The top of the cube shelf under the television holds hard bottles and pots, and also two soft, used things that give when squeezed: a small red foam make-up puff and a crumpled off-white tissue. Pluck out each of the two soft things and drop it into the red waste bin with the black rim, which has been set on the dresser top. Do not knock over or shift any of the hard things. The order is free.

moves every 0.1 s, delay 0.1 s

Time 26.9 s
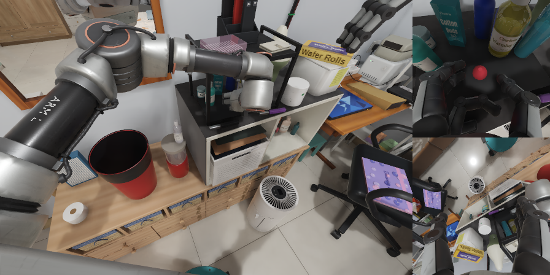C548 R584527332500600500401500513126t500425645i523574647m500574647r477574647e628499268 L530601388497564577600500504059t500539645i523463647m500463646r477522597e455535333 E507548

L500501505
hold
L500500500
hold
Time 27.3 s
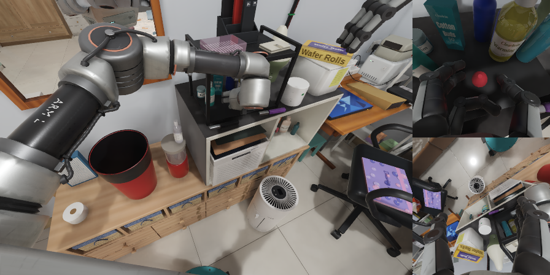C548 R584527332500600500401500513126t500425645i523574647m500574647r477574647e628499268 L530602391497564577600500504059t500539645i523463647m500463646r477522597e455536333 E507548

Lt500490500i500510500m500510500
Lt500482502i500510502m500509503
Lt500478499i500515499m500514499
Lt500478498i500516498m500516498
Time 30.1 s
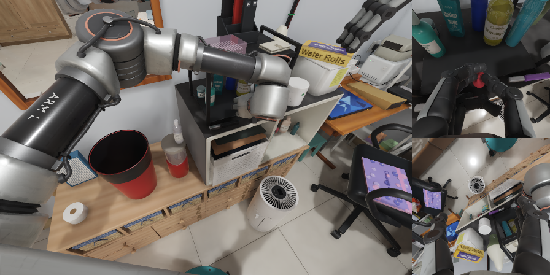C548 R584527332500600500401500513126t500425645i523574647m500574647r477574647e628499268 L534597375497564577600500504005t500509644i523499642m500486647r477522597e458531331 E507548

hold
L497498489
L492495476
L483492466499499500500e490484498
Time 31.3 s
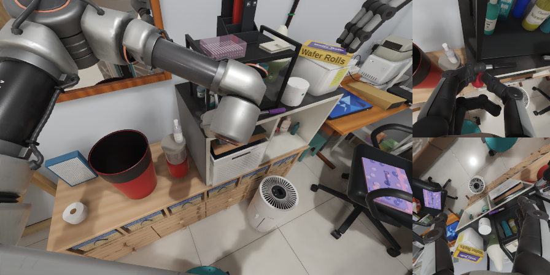C548 R584527332500600500401500513126t500425645i523574647m500574647r477574647e628499268 L503594348489570571599499516005t500509644i523499642m500487647r477522597e437522332 E507548

L450508492495493500500
L450510495495494500500e455502494
L449511499496494500500
L450513502496495499500
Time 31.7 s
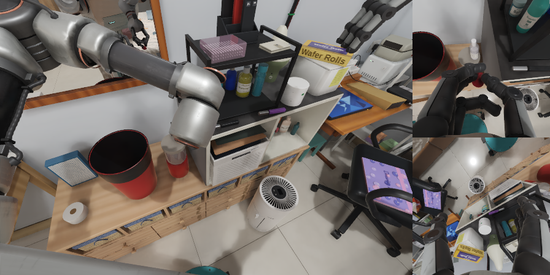C548 R584527332500600500401500513126t500425645i523574647m500574647r477574647e628499268 L481597344484574565597500525004t500509644i523499642m500487646r477522597e418523331 E507548

L451515505496495499500
L452516507497495500500
L453517508497496500500e451509479
L453518508497497499500e453511475
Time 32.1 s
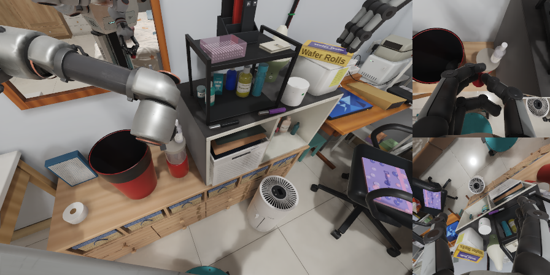C548 R584527332500600500401500513126t500425645i523574647m500574647r477574647e628499268 L459603346480577560595500532003t500509644i523499642m500488646r477522597e395528325 E507548

L453519508498497499500e455514473
L454520508498497500500
L454521508498498500500
L455523508
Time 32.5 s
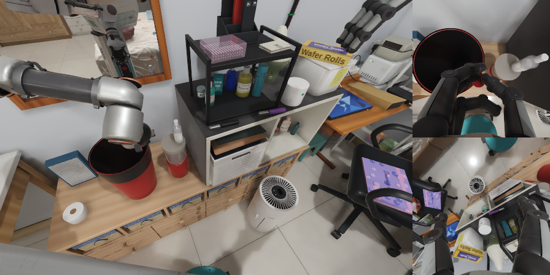C548 R584527332500600500401500513126t500425645i523574647m500574647r477574647e628499268 L439612350478580556593500536002t500508644i523499642m500489646r477522597e375534313 E507548

L456523508499499500500
L461521506e474513471
L468518505500499500500e480509476
L477513505
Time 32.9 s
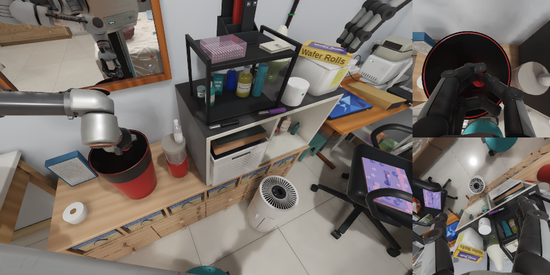C548 R584527332500600500401500513126t500425645i523574647m500574647r477574647e628499268 L420622353478581554593501537002t500508644i523499642m500489646r477522597e360541299 E507548

L484510503
L491506501e493508491
hold
hold
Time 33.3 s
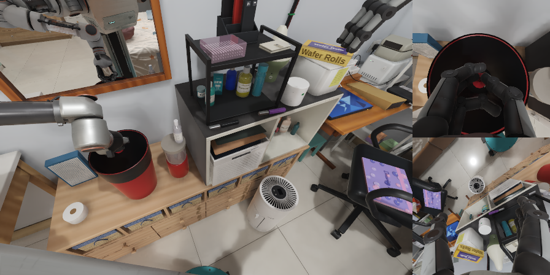C548 R584527332500600500401500513126t500425645i523574647m500574647r477574647e627499268 L412627355478581554593500538001t500508644i523499642m500489646r477522597e355545293 E507548

hold
hold
hold
hold
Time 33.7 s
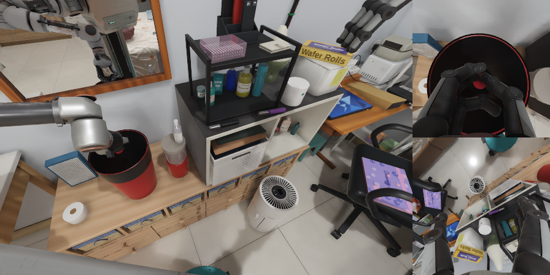C548 R584527332500600500401500513126t500425645i523574647m500574647r477574647e627499268 L412627355477581554593500538001t500508644i523499642m500489646r477522597e355545293 E507548

hold
L500499500t500506501i500488505m500497501r500498512
L500498500t500515501i500482505m500491501r500459549
L500497500t500521502i500478504m500483502r500454547
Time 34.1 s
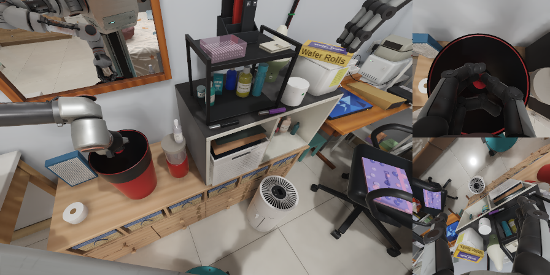C548 R584527332500600500401500513126t500425645i523574647m500574647r477574647e627499268 L412627355477581554593500538000t500508643i523497643m500490645r477522600e355545293 E507548

L500497500t500520501i500480502m500482501r500453530
L500496500t500519500i500481500m500482500r500472507
L500495500t500518500i500481500m500483500r500477502
L500493500t500515499i500485499m500486499r500483500
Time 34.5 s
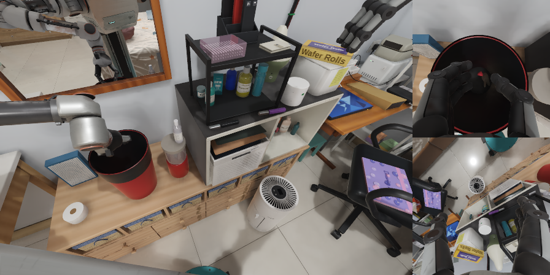C548 R584527332500600500401500513126t500425645i523574647m500574647r477574647e627499268 L412625355477581554593500538041t500530645i523472647m500471647r477474646e355545293 E507548

L500490500t500510500i500491500
L500484499t500505500m500496500
L501477498
L502468494
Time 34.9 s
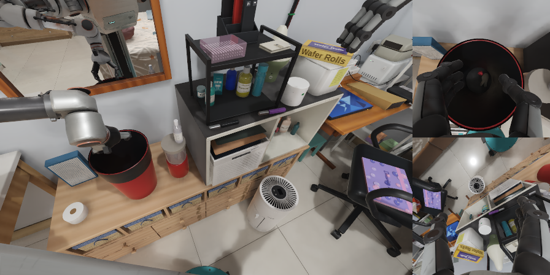C548 R584527332500600500401500513126t500425645i523574647m500574647r477574647e627499268 L412620355477581554593500538068t500544645i523458647m500458646r477458647e354544291 E507548

L503462491
L505465489e496490491
L505473488e498490494
L504481490500500500500
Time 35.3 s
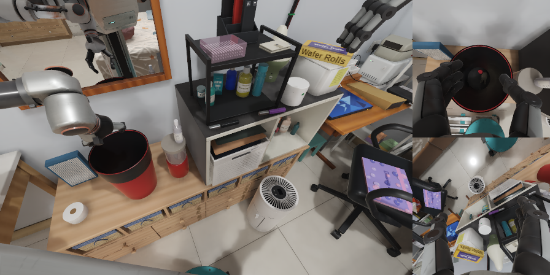C548 R584527332500600500401500513126t500425645i523574647m500574647r477574647e627499268 L413605351478581554593500538069t500544645i523458647m500457647r477457647e352540287 E507548

L502487494
L501494497
L500499499
L500500500
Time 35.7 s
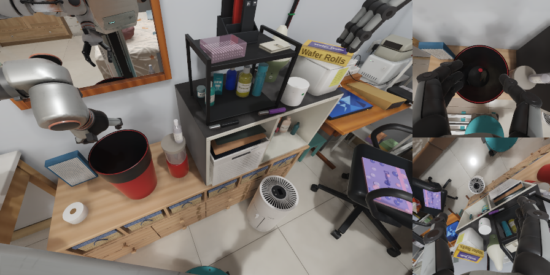C548 R584527332500600500401500513126t500425645i523574647m500574647r477574647e627499268 L414599348478581554593500538069t500544645i523458647m500457647r477457647e351539285 E507548

hold
hold
hold
hold
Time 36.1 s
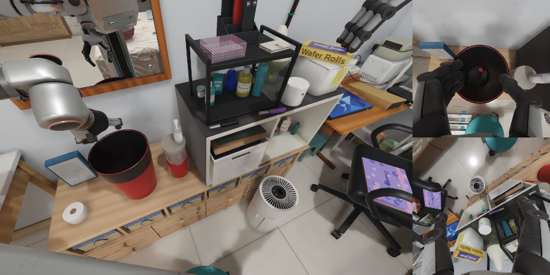C548 R584527332500600500401500513126t500425645i523574647m500574647r477574647e627499268 L414599348478581554593500538069t500544645i523458647m500457647r477457647e351539285 E507548

hold
hold
hold
hold
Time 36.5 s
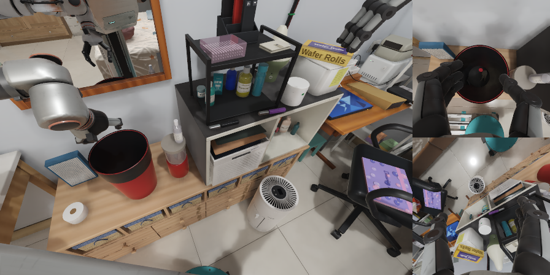C548 R584527332500600500401500513126t500425645i523574647m500574647r477574647e627499268 L414599348478581554593500538069t500544645i523458647m500457647r477457647e351539285 E507548

hold
hold
hold
hold
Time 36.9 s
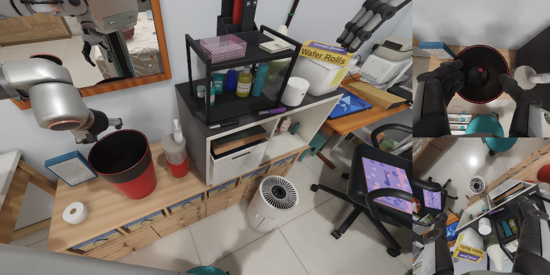C548 R584527332500600500401500513126t500425645i523574647m500574647r477574647e627499268 L414599348478581554593500538069t500544645i523458647m500457647r477457647e351539285 E507548

hold
hold
hold
hold
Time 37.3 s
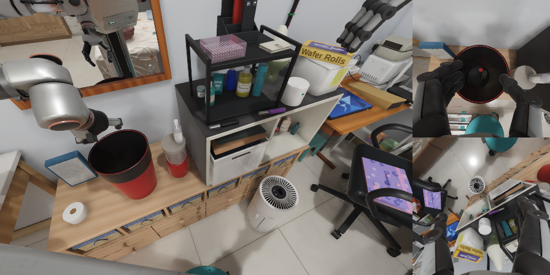C548 R584527332500600500401500513126t500425645i523574647m500574647r477574647e627499268 L414599348478581554593500538069t500544645i523458647m500457647r477457647e351539285 E507548

hold
hold
hold
hold
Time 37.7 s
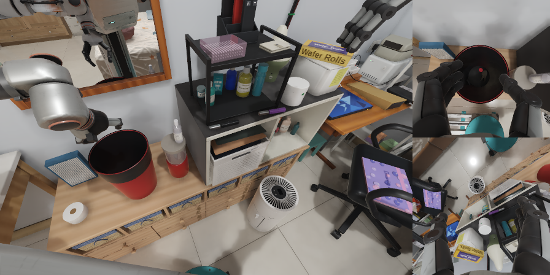C548 R584527332500600500401500513126t500425645i523574647m500574647r477574647e627499268 L414599348478581554593500538069t500544645i523458647m500457647r477457647e351539285 E507548

done
